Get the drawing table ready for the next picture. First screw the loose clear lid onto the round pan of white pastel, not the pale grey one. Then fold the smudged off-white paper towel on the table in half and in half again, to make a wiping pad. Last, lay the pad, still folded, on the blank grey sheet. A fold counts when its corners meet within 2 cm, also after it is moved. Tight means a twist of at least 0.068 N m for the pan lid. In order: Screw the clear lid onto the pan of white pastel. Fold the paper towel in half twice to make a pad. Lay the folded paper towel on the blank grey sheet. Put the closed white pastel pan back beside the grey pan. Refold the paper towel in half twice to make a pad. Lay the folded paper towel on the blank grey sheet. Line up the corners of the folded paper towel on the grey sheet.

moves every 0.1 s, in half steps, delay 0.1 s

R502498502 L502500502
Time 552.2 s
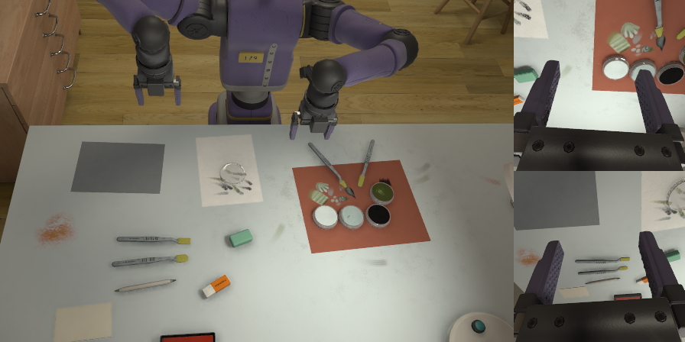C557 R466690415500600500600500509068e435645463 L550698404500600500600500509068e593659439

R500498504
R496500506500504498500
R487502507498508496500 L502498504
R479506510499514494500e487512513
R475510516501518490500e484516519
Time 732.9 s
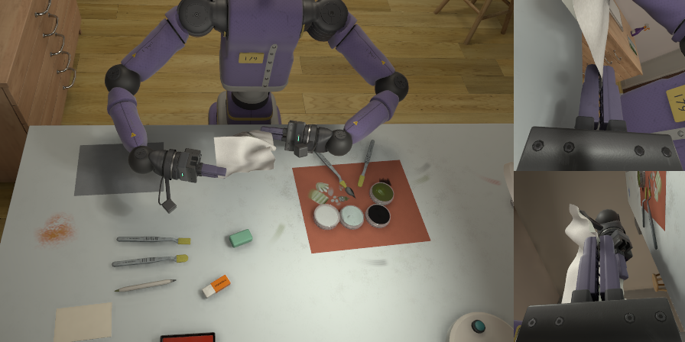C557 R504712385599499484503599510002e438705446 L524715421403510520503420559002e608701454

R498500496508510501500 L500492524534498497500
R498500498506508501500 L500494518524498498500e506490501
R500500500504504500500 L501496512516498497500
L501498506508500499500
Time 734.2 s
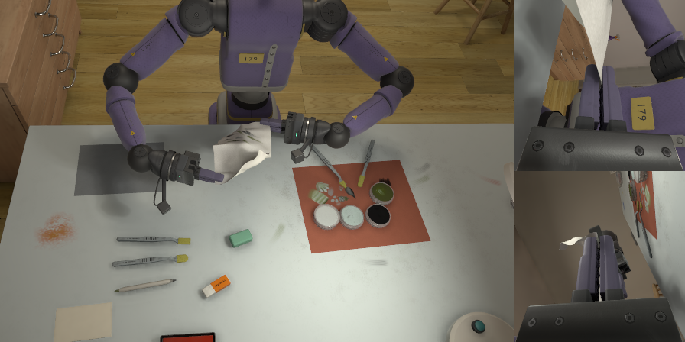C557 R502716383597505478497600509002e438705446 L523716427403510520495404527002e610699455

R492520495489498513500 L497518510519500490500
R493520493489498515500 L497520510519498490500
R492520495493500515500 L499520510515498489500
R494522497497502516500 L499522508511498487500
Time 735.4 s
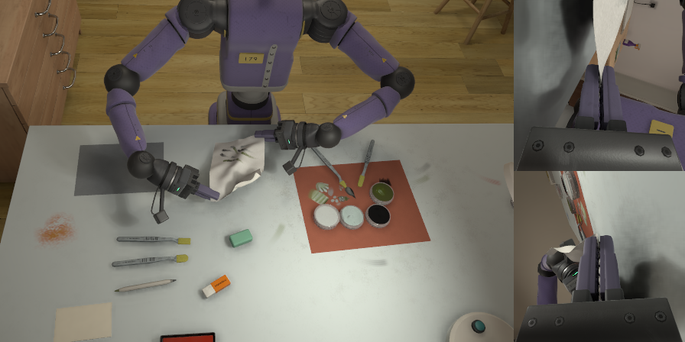C557 R500733381590539481462592508002e439702442 L522733429410539520462408510002e608695450

R500516500503502512500 L502516504499500488500
R500508500501502508500 L504510504499500492500
R500502500502502504500
hold
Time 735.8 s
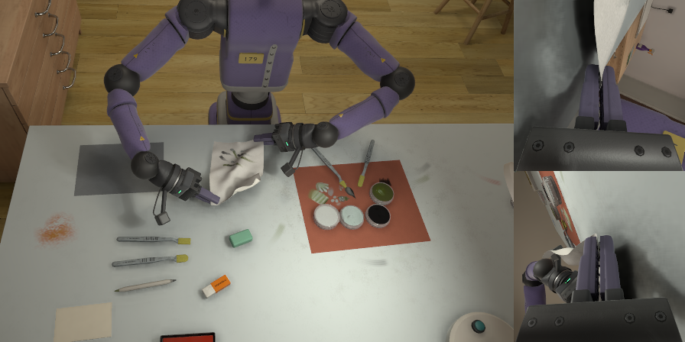C557 R500736380587546481455589510002e440701441 L523736428413546519455411510002e607694449

hold
hold
R498494502500500500510 L502496504500500500510
R498490502500500500516 L502492504500500500516
R500488500 L502490504
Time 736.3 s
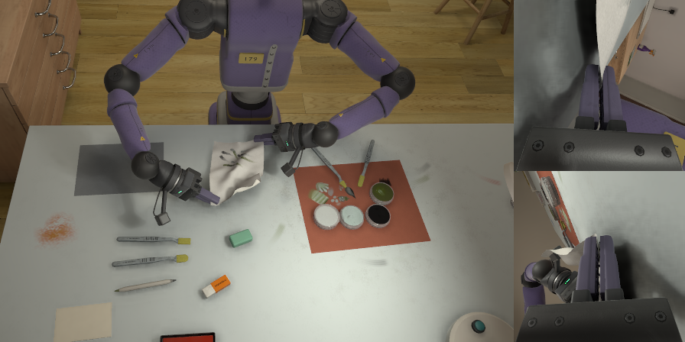C557 R500736381587546481455589510002e440701441 L522736429413546519455411510004e608694449

R502488502500502500512 L502488502498502500508
R496490506 L508488501
R487490507498500500505 L516490499500500500505
R477486508 L526486496498500500500
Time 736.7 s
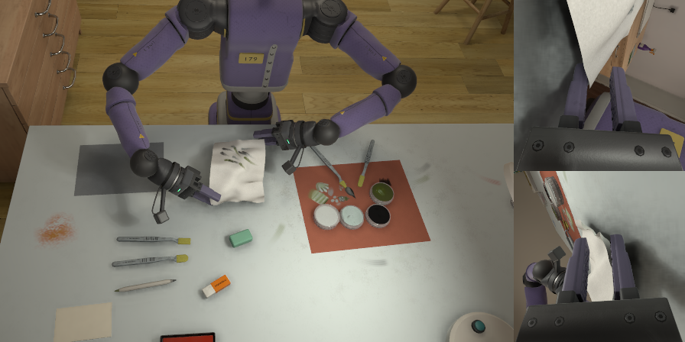C557 R499734381586546480455589511024e438700442 L524733428414547520455412511024e609692450

R471482512500498502500 L535478493494500497500
R469478513501496510500 L535472491485502493500
R473474514500494518500 L527470488473504486496
R481472516500488526500 L519466484462508479500
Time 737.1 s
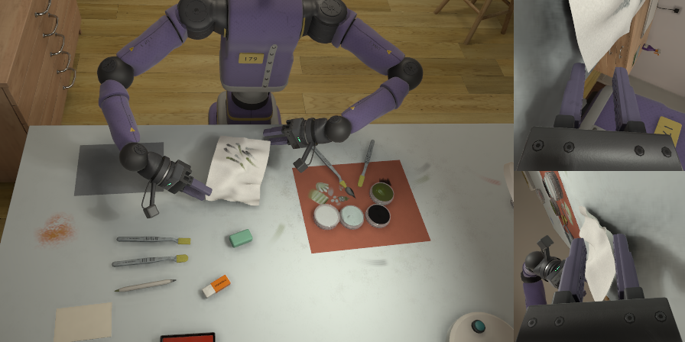C557 R492730383584551482450586509024e435695445 L531729426416552516451415519025e613687454

R486472519501484534496e501460484 L513464483454512474500e501448494
R490470517503480540500 L512464483452512472500e495450492
R490468517503478540500 L509466485456512472500e493458491
R490470517503478538500 L507474489468510479500
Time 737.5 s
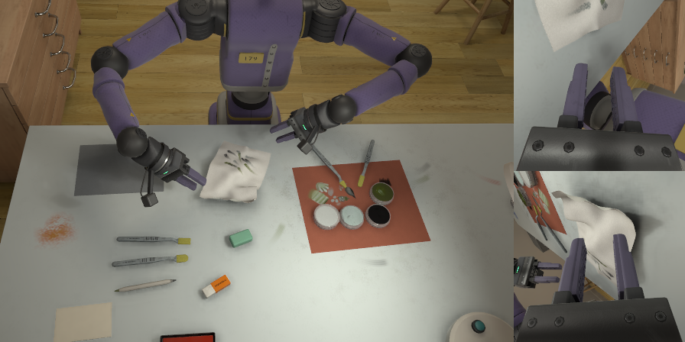C557 R489723386569572493428569502020e435687441 L534721422429571501439438549021e613676453

R492472517505480535500 L504482494481506486500
R495478514504486524500 L502492498491502493500
R497486508503490514500
R499492506501496508500
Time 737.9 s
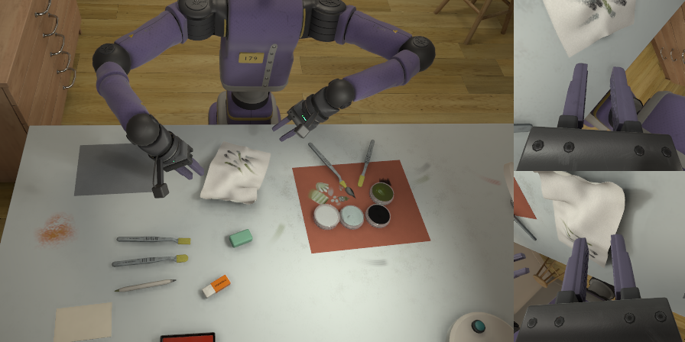C557 R487718389552586503415552494020e438682438 L535718420436577494436451559021e612674453

hold
R500498504500500500500
hold
R502500502500498500500 L502498502500500500503
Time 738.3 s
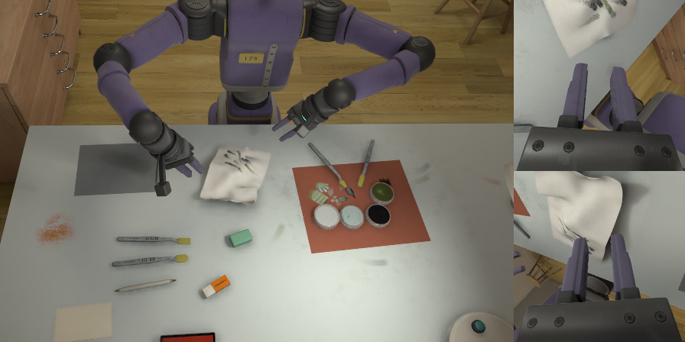C557 R487718389550587504413550493020e438682437 L535718420436577494436451559021e612674453

R510500503496492502500 L508494501506494503500
R520502506489482507504 L518488500513486507511
R534504507483470513500 L532480497523474514500
R546506506478458518500 L545472494533464519508
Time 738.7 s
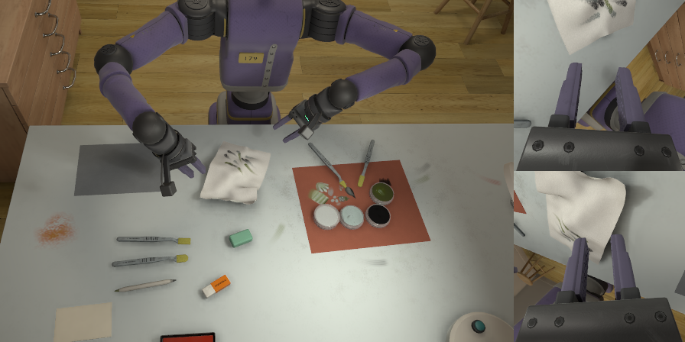C557 R490718389546589504413546481022e440682435 L537716420433574495434444550032e615675457

R554506507476450520500 L551468492538460519500
R555506509476446522500 L553468491542458520509
R553506509480444522500 L553468491544460522500
R551506508482444523500 L551468490544462522509
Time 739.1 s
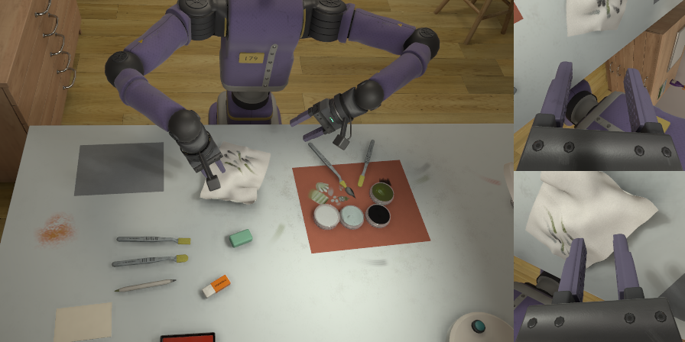C557 R502720390529596503423525442024e450681428 L549709417424565494435425508049e619676467

R552508506484444523500 L551466490546464520500
R551506508488442523500 L551466490546466520511
R549506508492444521500 L549468490546468520500
R545504508494450520500 L545470492544472520500
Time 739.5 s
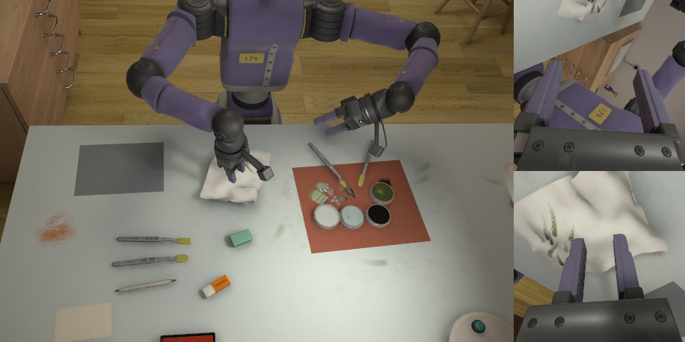C557 R514722391510599502453506412024e464679422 L561702415416554493452420463068e621677471

R534504505495462514500 L533478495533480515500
R520502504497476508500 L518486498521486508500
R508506505500488504500 L506492501510494503500
R504512504
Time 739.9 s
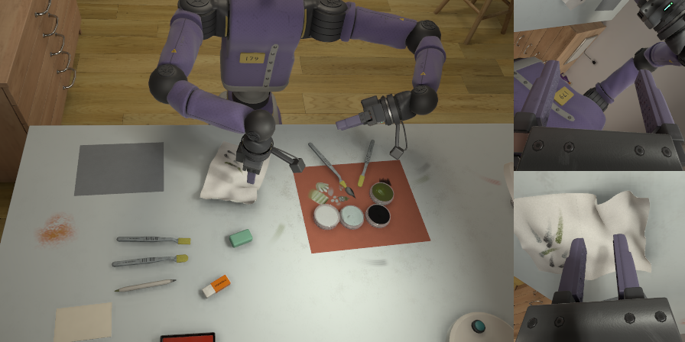C557 R521723392500600500477500403024e472678420 L568698413412547492466428440068e621677472

R502520502 L498498502500500500500
R504526502
R506530504
R506530504
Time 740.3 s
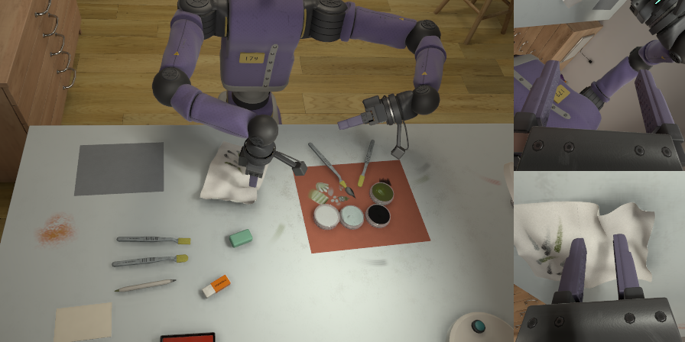C557 R522728392500600501477500403024e473681420 L568698413412547492467428439068e621677472

R504532504
R502534502
R500534502
R498532504
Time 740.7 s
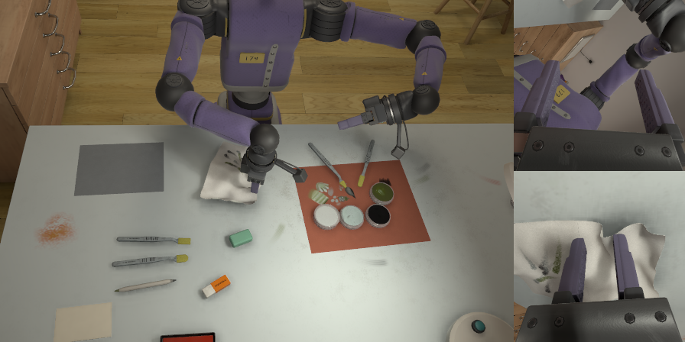C557 R523736392500600501477501403024e474685420 L568698413412547492467428440068e621677472

R498522504
R498510502498500500511
R498504498
R497502492498500500521
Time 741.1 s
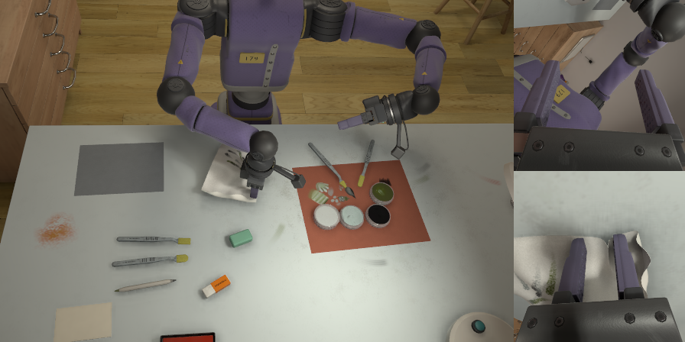C557 R523740392500600500477500403032e474687420 L568698413412547492466428440068e621677472

R495502490
R495502490500500500511
R495502490
R495502492498500500511
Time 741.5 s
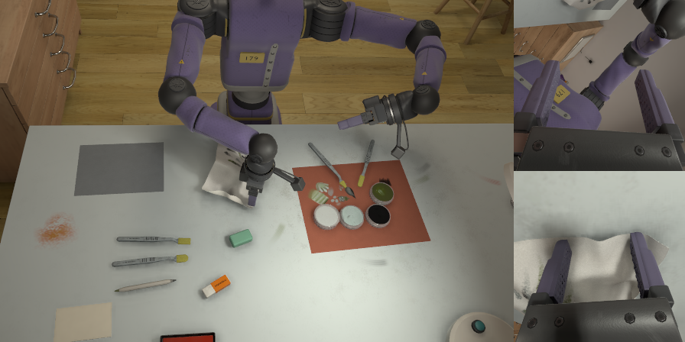C557 R523740389500600500478500403057e475687420 L568698413412547492467428440068e621677472

R493502489
R493502489
hold
hold
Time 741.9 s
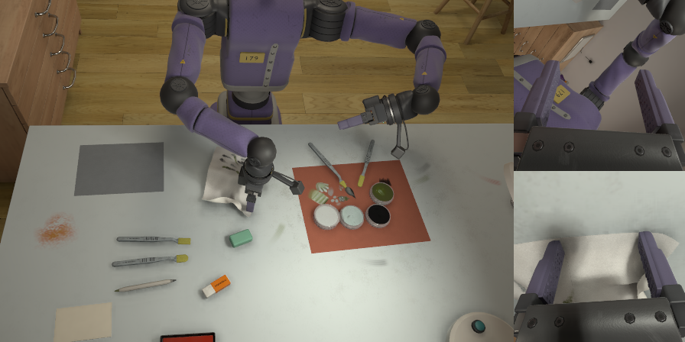C557 R522740387500600499478499403067e476687420 L568698413412547492467428440068e621677472

hold
hold
hold
L494500501
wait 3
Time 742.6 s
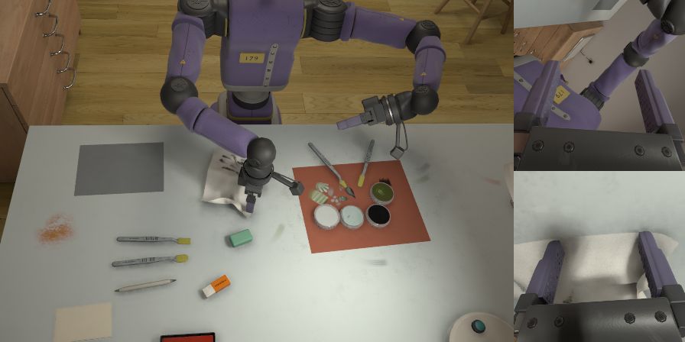C557 R522740387500600499478499403067e476687420 L568698413412547493466428440068e621677472

R498492502
R496482502500500500490
R492480505
R485486509500500500475
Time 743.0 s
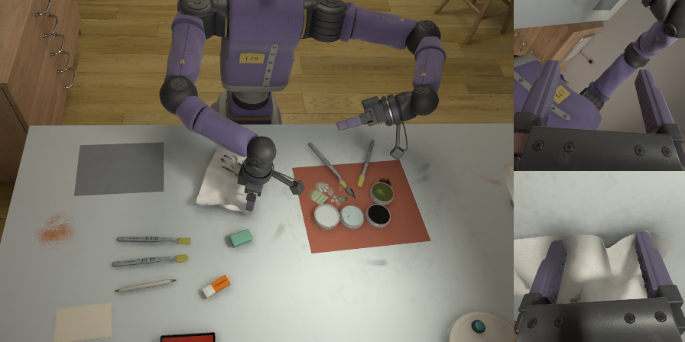C557 R521738387500600500478500403057e475685420 L568698413412547493466428440068e621677472

R475490512
R469490515500500500472
R464490517
R467490515500500500477
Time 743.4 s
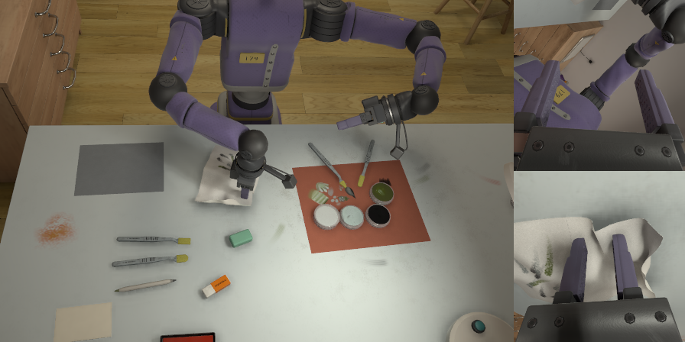C557 R515735390500600499478499403015e468684421 L568698413412547492467428440068e621677472

R471496514
R475506512502500500500
R485520509
R494528505
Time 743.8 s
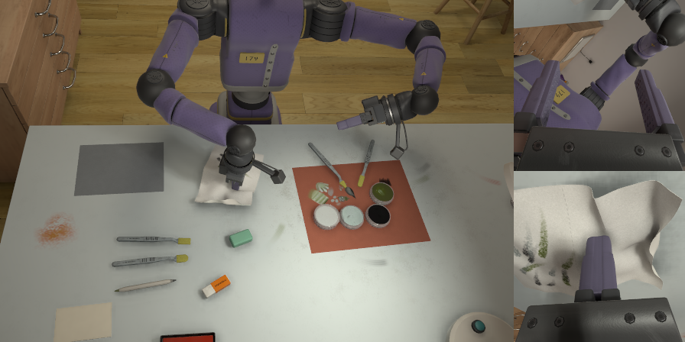C557 R510737392500600500478500403000e463685422 L568698413412547492467428440068e621677472

R498522502
R498512502500500500511
R496504498496500500500
R497502492494500499523 L498498502
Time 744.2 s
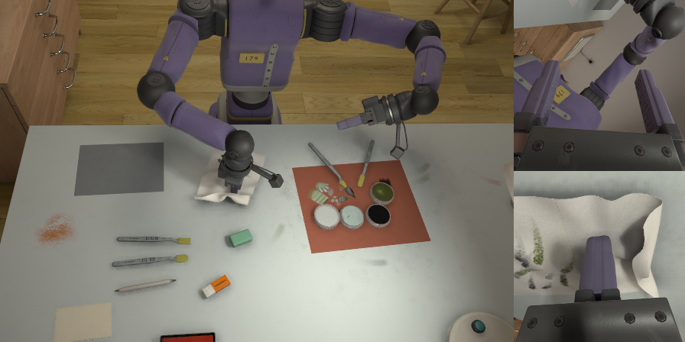C557 R510740391500600499478499403003e463687422 L568698413412547492467428440068e621677472

R495502490
R495502490500500500517
R495504490502502500500
R495504492502500500512
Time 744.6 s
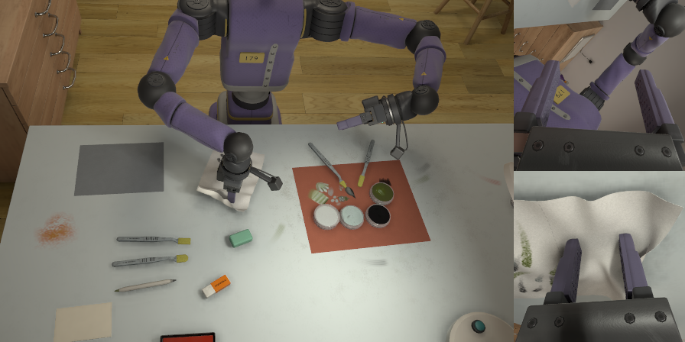C557 R509740389500600499477499403034e464687422 L568698413412547492466428440068e621677472

R495502490
R495502490500500500511
R495502488
R495504490498500500514
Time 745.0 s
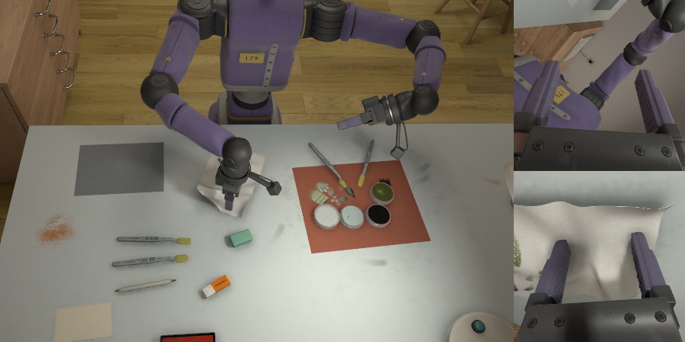C557 R509740386500600500477500403056e465687422 L568698413412547492466428440068e621677472

R495502490
R495502492500500500500
hold
hold
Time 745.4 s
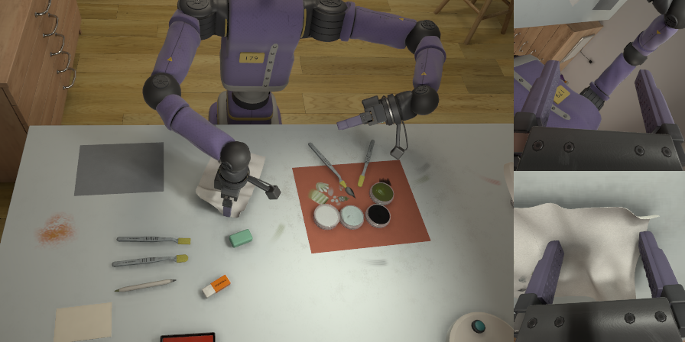C557 R508740384500600500477500403068e466687421 L568698413412547492467428440068e621677472

hold
R498496502
R498488502
R498474502500496500500
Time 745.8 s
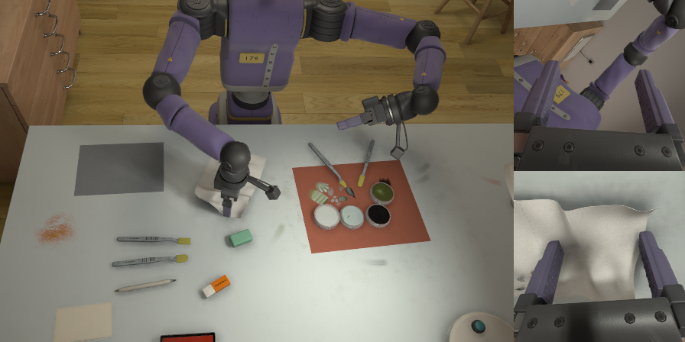C557 R508739383500600500477499403068e466686421 L568698413412547493466428440068e621677472

R498466504500490500500
R499466506500476500500
R499472506500460500500
R499480506500448500500
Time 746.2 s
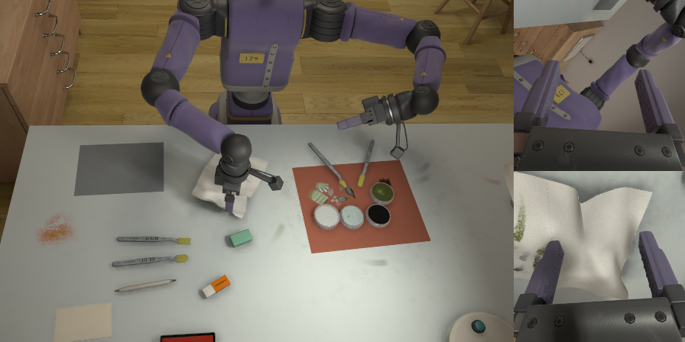C557 R508732384500600500496500400068e466683421 L568698413412547492466428440068e621677472

R501486508500438500500
R501486508500434500500
R501486508500434500500
R499488508500434500500
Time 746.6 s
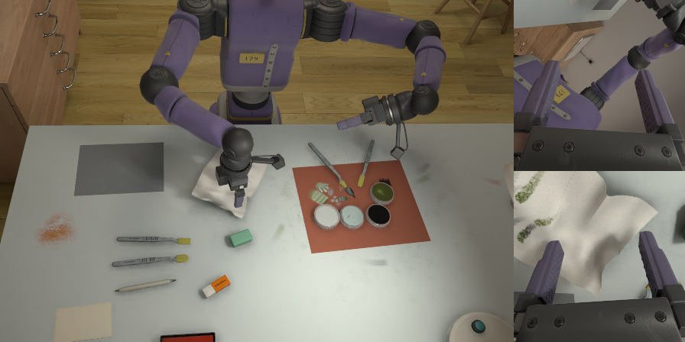C557 R509729385500600499544499410068e465681421 L568698413412547493466428440068e621677472

R499488508502434500500
R501486508502436500500
R501486508500436500500
R501488508500438500500
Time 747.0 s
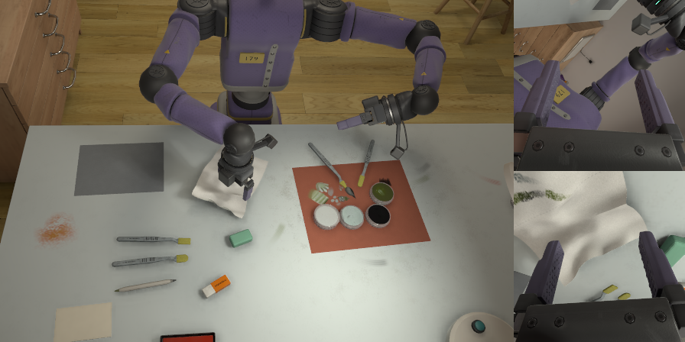C557 R510727386500600500582500443068e465680421 L568698413412547493467428440068e621677472

R501490506500444500500
R500492504500458500500
R498494504500474500500
R498496504500488500500
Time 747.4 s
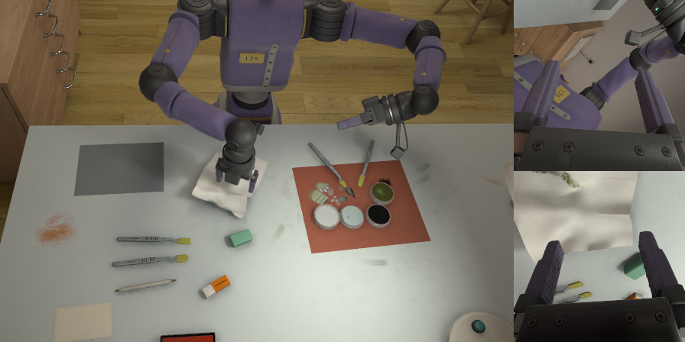C557 R510725387500600500596500473068e465679421 L568698413412547492467428440068e621677472

hold
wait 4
R496500504
hold
hold
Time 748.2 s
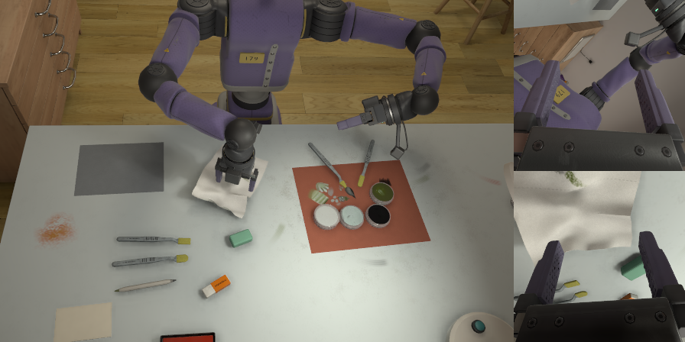C557 R510725387500600500597500474068e465679421 L568698413412547492466428440068e621677472

hold
R490502503500486498489
R481508506500470498468
R471514508500456500500
R465516509500444500460
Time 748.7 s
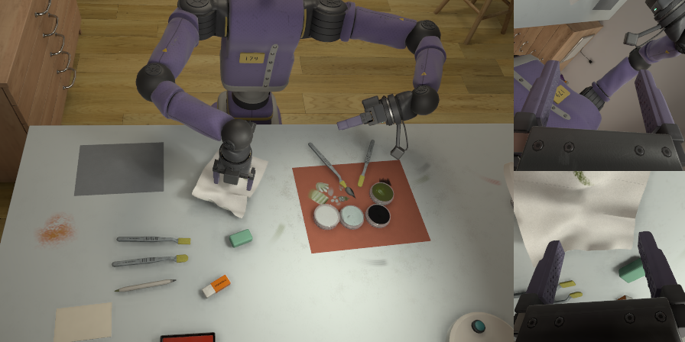C557 R507726387500600500599500489053e461680422 L568698413412547492467428440068e621677472

R461518509500438500469e477502508
R463520509500438500469
R467524509500448500500
R473530508500460500500
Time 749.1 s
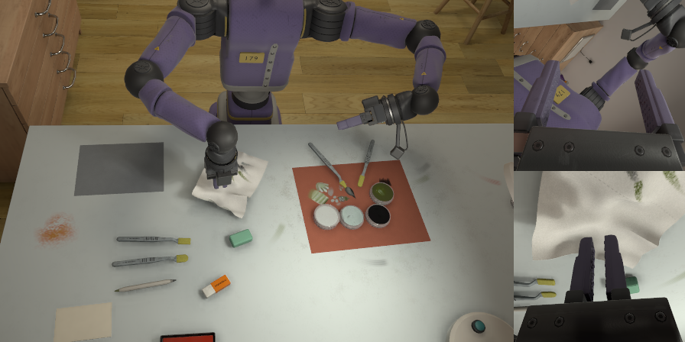C557 R499731389500600500594500535000e455682425 L568698413412547492467428440068e621677472

R486536505500476500500
R496540504
R498528502
R498516502500500502511
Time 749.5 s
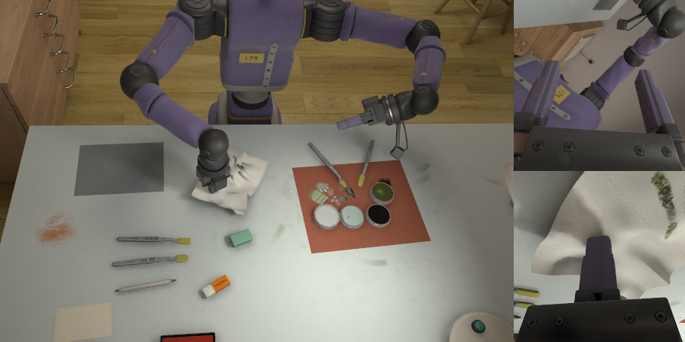C557 R497739389500600500588499548000e454685426 L568698413412547492466428440068e621677472

R494506499498500504500
R488504497498500504523
R488504497
R488504497500500500513
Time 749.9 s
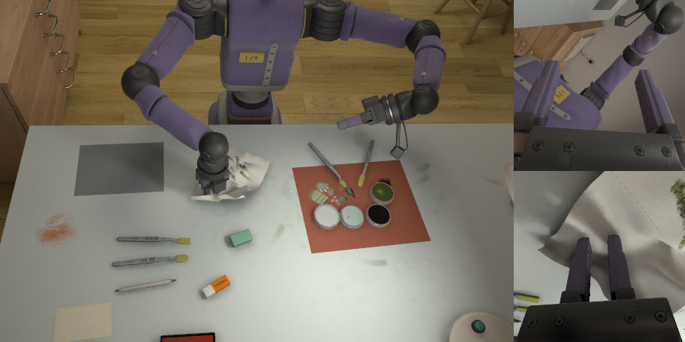C557 R496740389498600499587502549022e454685426 L568698413412547492467428440068e621677472

R486504495
R486504497500502498511
R484504497
R486504497500500500512
